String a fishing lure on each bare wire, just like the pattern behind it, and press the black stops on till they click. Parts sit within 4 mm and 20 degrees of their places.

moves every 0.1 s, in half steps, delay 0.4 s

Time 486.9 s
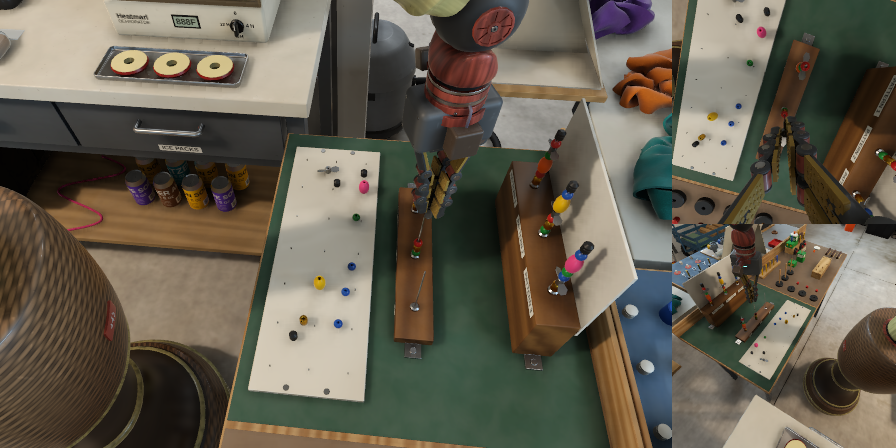C556 R535625345500600500596500529006e444504328

R499516498
R496522498
R496532498
R498550497
R499562498
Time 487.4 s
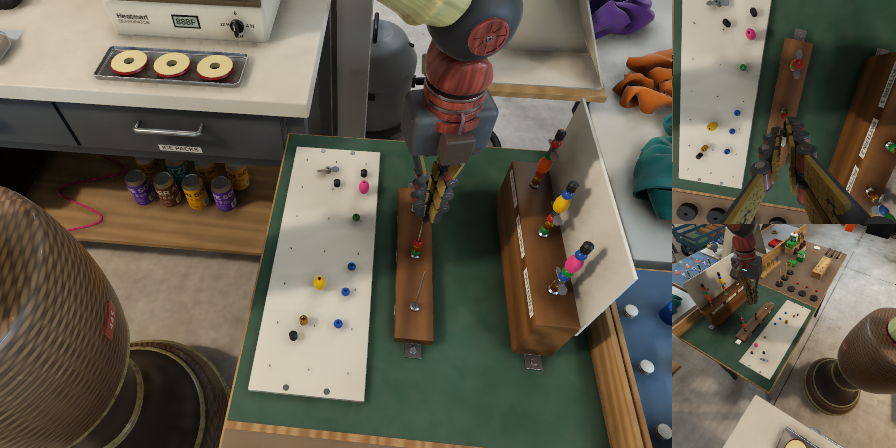C556 R535629346500600500599500516006e445505329

R499554498
R499532498
R496512498
R496500498
hold
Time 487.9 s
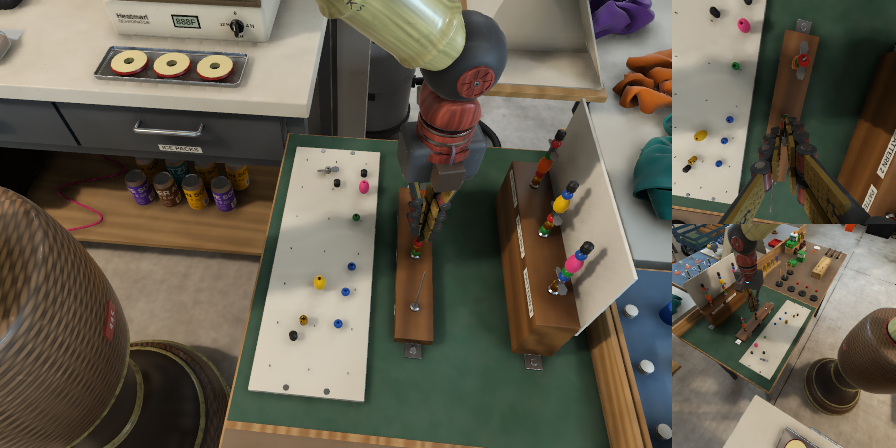C556 R535642346500600500599500516006e450510329

hold
R499498498500502500520
hold
hold
hold
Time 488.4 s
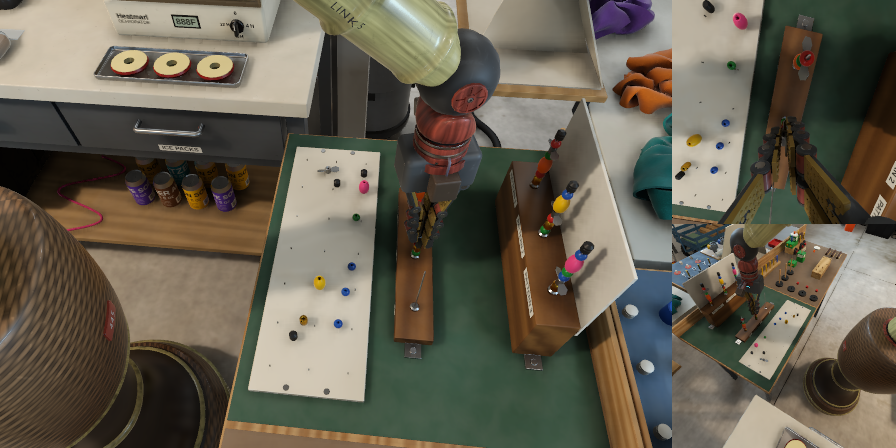C556 R535645346500600500599500516006e451512330

hold
hold
hold
hold
R499494498
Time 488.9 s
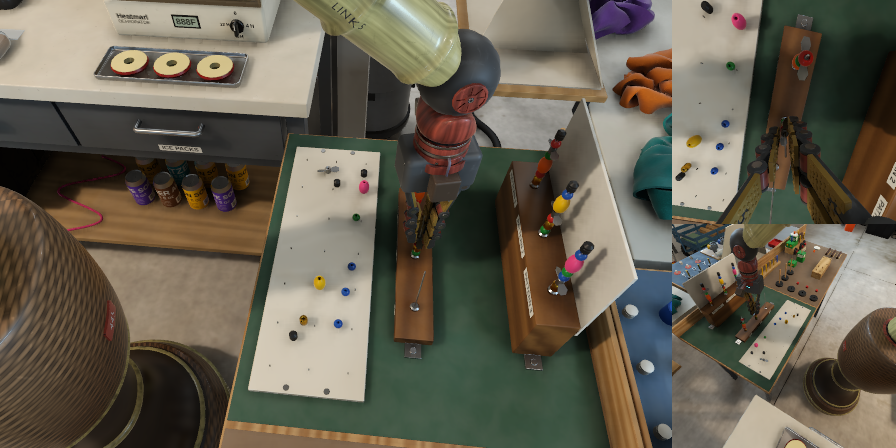C556 R535645346500600500599500515015e451513330

R498488504
R496480512
R492478531
R486482545500496500500
R468492528500484500500
R450500496501472502500
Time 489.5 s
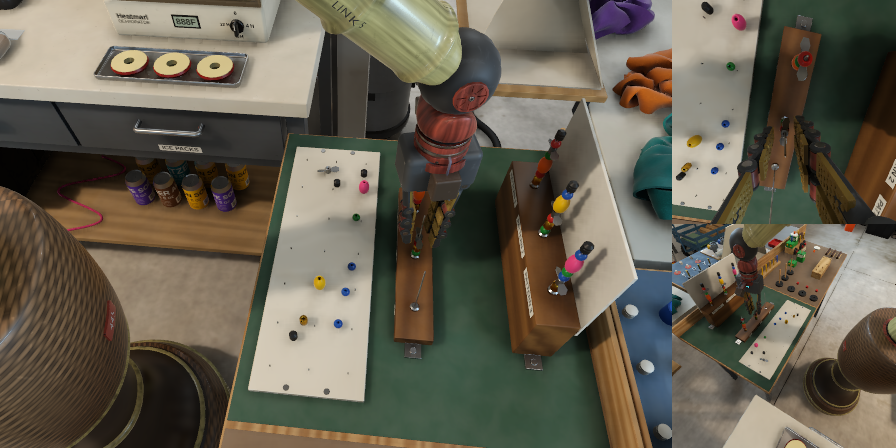C556 R535644346500600500599500516026e451512330

R438506473501466502500
R439506463502464499500
R439510460500462500500
R442512461500464500500
R442514461499464503500
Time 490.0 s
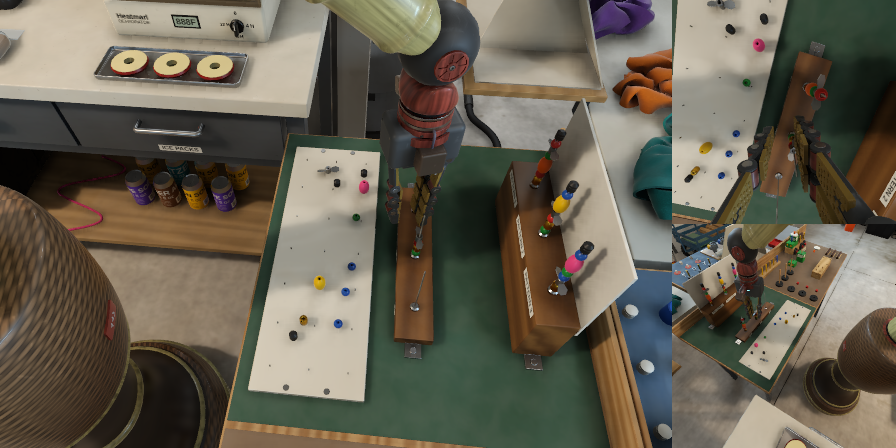C556 R529642353500600500596500526026e446508333

R444512460499464503500
R444512460500464500500
R444514460500464500500
R450512466500464500500
R461510473498466501500
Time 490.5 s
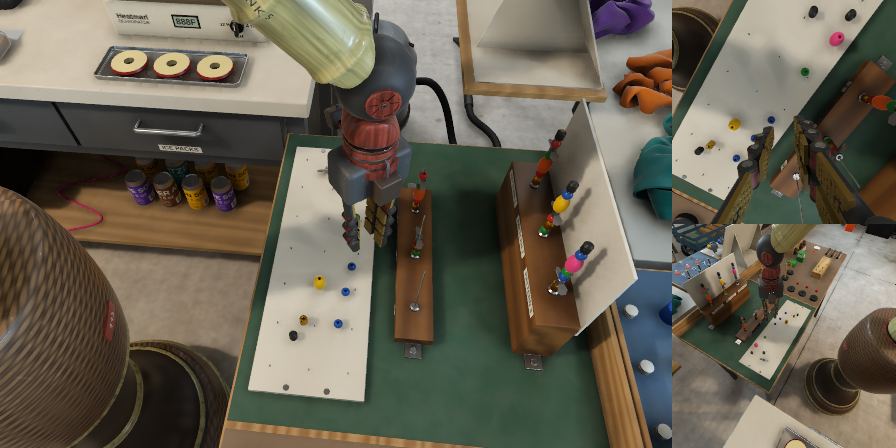C556 R513645343500600500582500557026e438502328

R473506479498470501500
R480504487500476500500
R489500493500488500500
hold
hold
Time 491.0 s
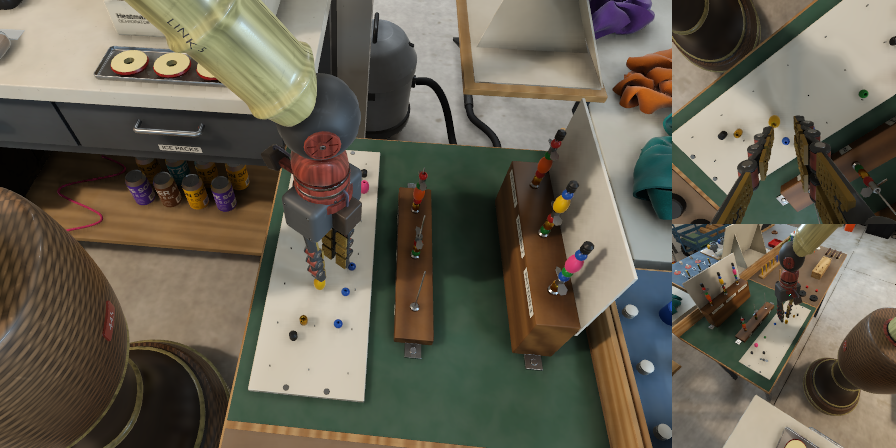C556 R500649334501600500559499581026e433499324

hold
hold
R499510498
R501522497
R499528498
R499526498
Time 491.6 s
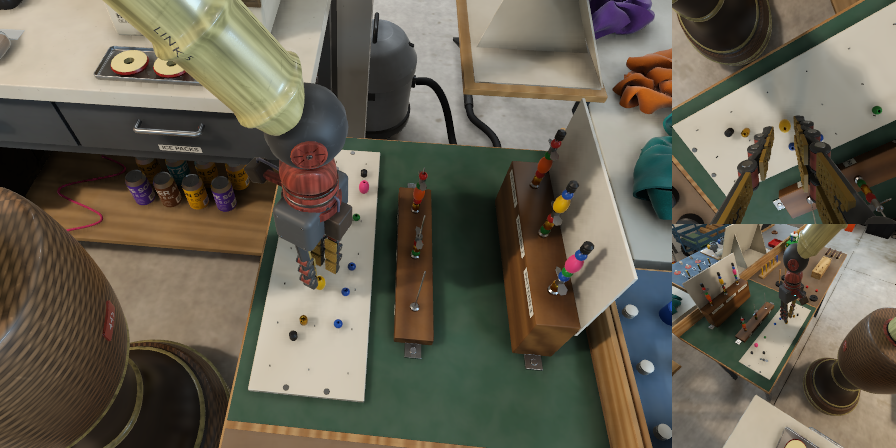C556 R497650332500600500550500587026e432499323

R496520498
R497512499
R499504498
R499500498
hold
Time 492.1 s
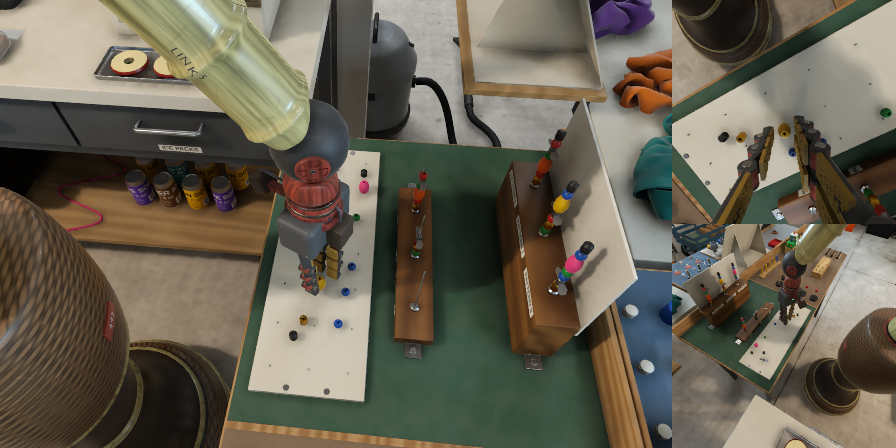C556 R498656332500600500550500587026e435502323

R497498499500500500487
hold
hold
hold
hold
hold
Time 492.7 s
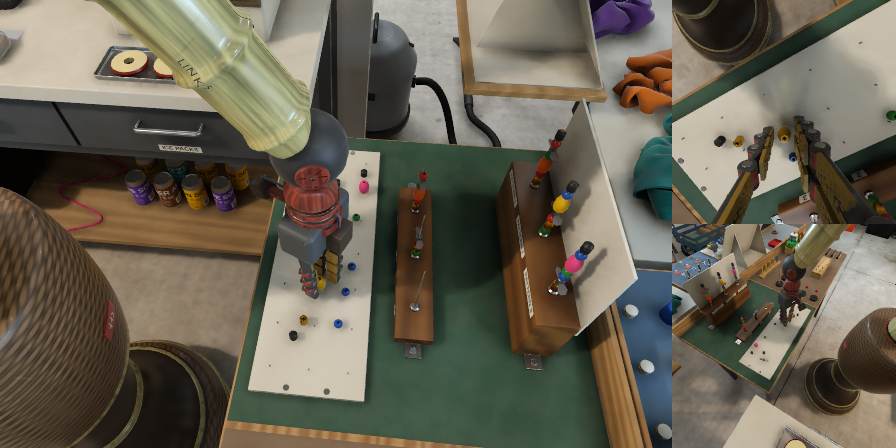C556 R497658332500600500550500587026e437503324

R499494498
R499482498
R501464497500498500500
R504440500500490500500
R515422505500484500500
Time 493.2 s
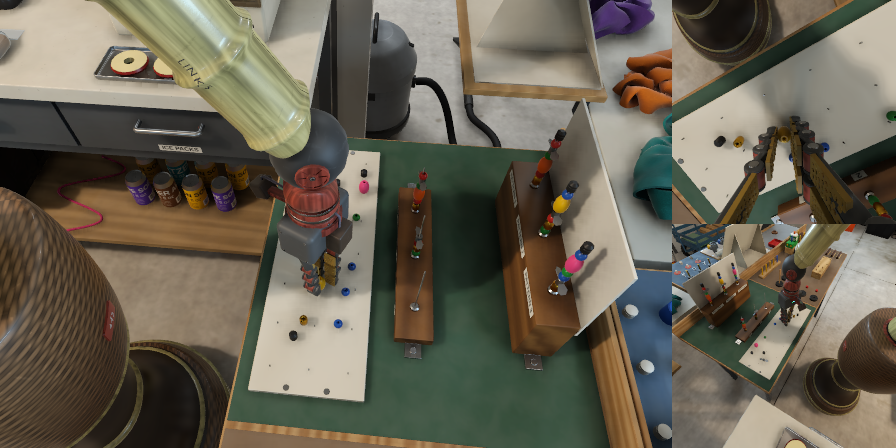C556 R497658332500600500550500587016e437503324

R534414512500480500500
R554414518500478500500
R572422523501478502500
R581434527501480502500
R589446529500480500500
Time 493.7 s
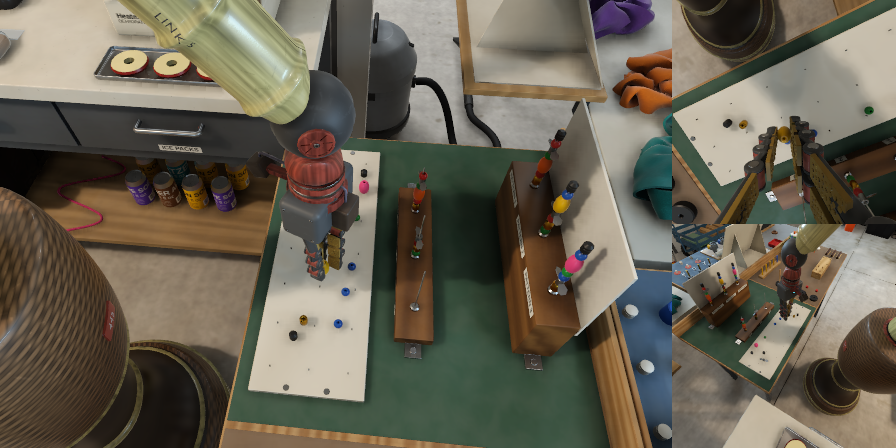C556 R500645333500600500543500590016e431498323

R589456529500480500500
R578470526500478500500
R564484523502480499500
R546494516501484497500
R530496510501486497500
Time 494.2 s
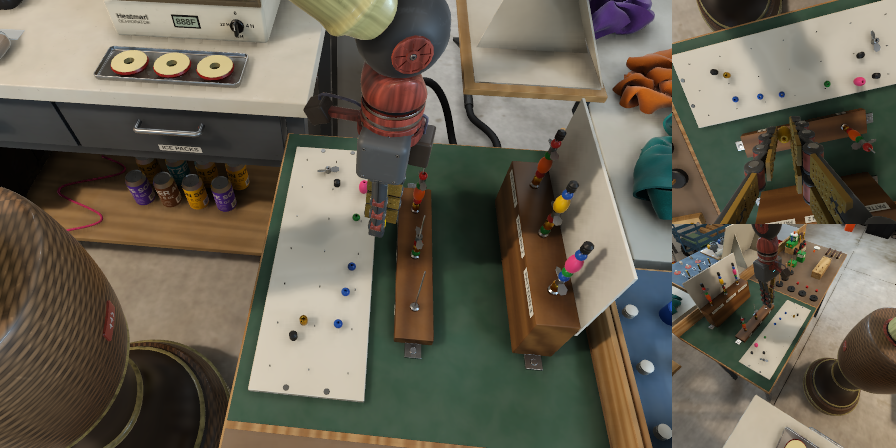C556 R521627340500600500524500597016e434497325

R514498503
hold
R498498497
hold
hold
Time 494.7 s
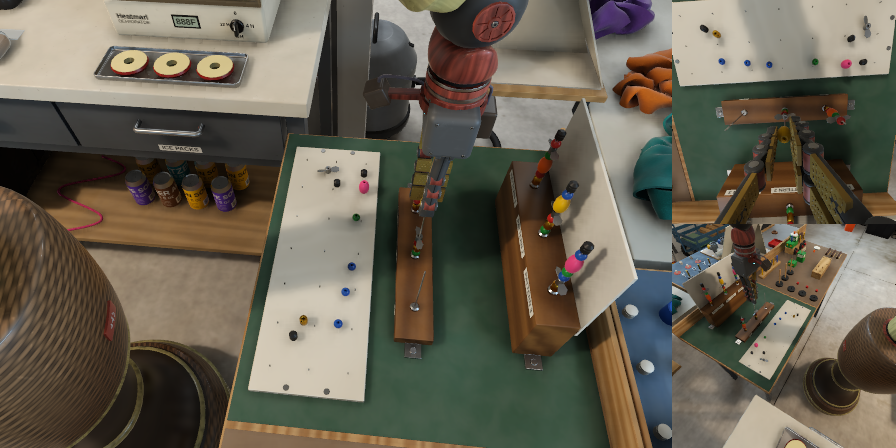C556 R535625346500600500509500600016e444504328

R499504498
R497512499
R496516498
R498516497
R498520497
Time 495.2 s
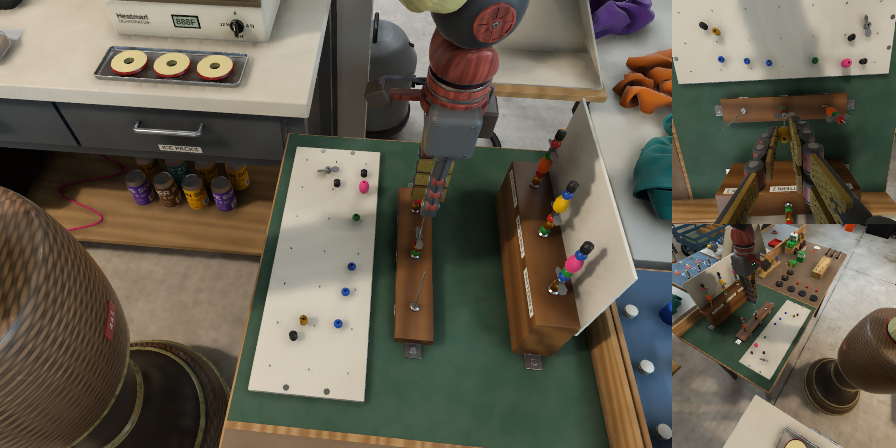C556 R535625345500600500509500600016e444504328

R497526499
R497540499
R499548498
R498542497
R498524497
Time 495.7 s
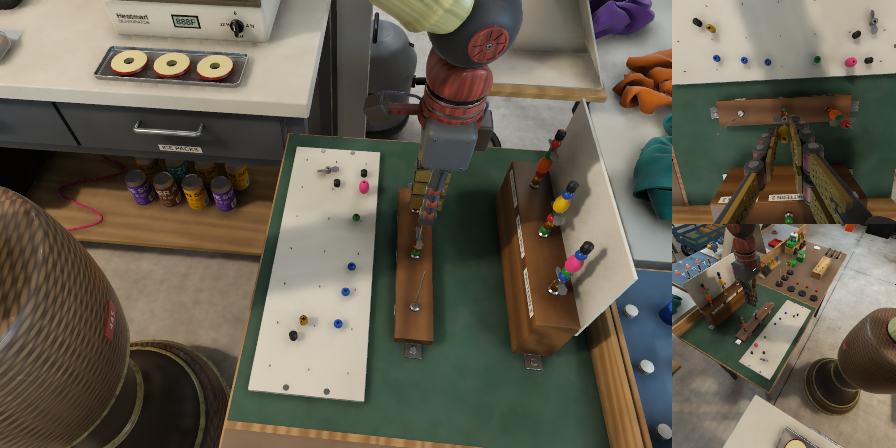C556 R535631345500600500509500600016e446506329

R496510498
hold
hold
hold
R499496498500500500511
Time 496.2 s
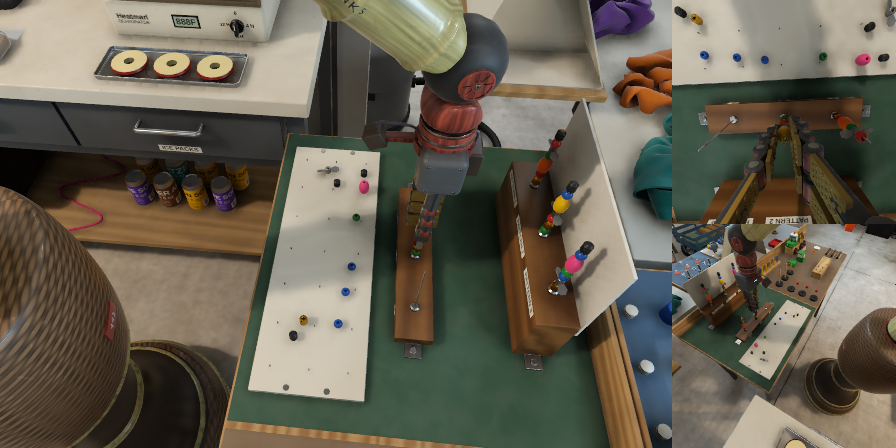C556 R535641346500600500509500600016e450511329

hold
hold
hold
hold
hold
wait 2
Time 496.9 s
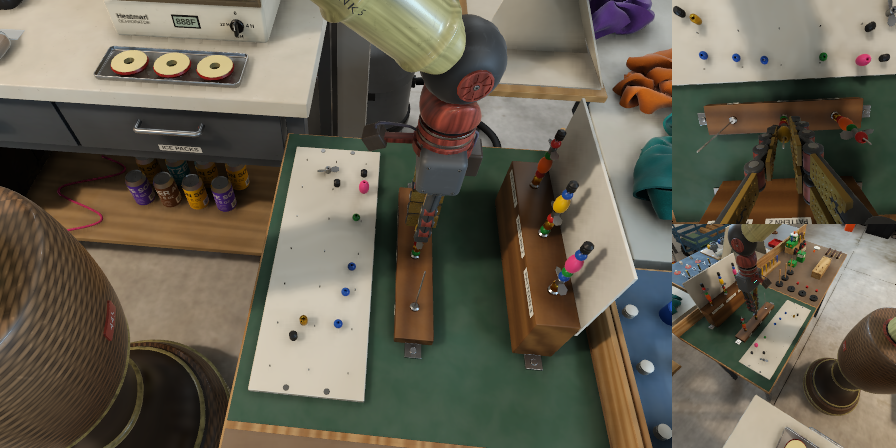C556 R535641346500600500509500600017e450511329

R493496497
R485496498
R471494499
R455492500
R438500496500506500495
R423516487500516500500
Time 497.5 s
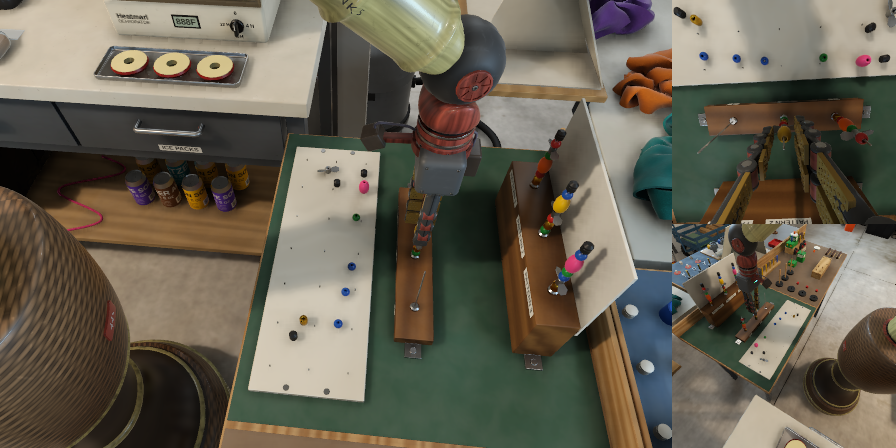C556 R534641346500600500509500600027e450511329

R422530478500524500500
R435534475500526500500
R453530478501524502500
R469524484501520502500
R480512491500514500500
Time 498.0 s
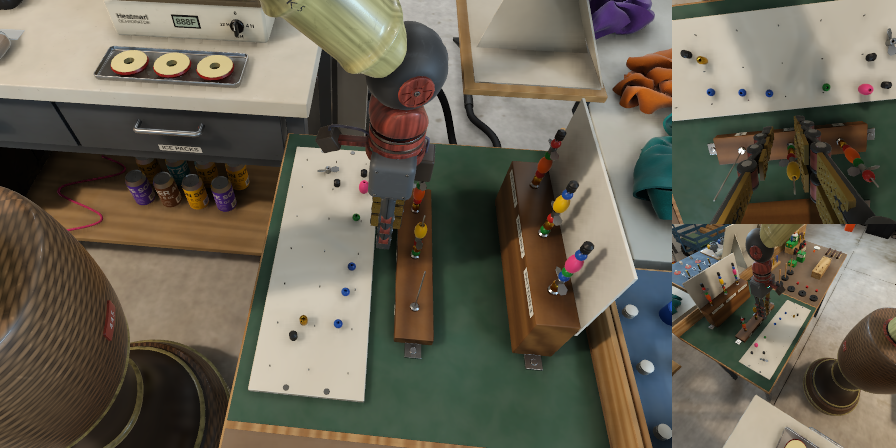C556 R520643344501600500516500599027e442505329

hold
R496496498500502500500
R499496498
hold
R499506498
